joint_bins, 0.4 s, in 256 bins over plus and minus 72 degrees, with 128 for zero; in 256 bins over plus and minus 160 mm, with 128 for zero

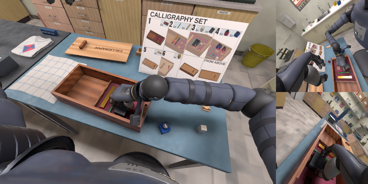R joints 71 12 -87 117 56 -59 21, 331 152 55, 7 8 -99, 8 99 8, 44, tips 16 17 124, 24 76 125, 6 76 125, -10 43 56, -22 42 51. L joints 102 60 -41 103 126 -108 -7, 360 260 423, 0 1 -100, -32 95 1, 24, tips 16 -27 124, 24 -67 125, 7 -67 125, -10 -40 66, -21 -39 60. Torso joints 612. Base. Head 16 56. Camera 119 20 511, 54 16 -82, 28 -96 0

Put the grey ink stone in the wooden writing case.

126 128 127 128 126 129 128 77 128 128 128 128 128 128 128 128 128 128 128 128 128 128 128 128 128 128 128 128 128 128 65 128 128 128 128 128 128 128 128 128 128 128 128 128 128 128 128 128 128 128 128 128
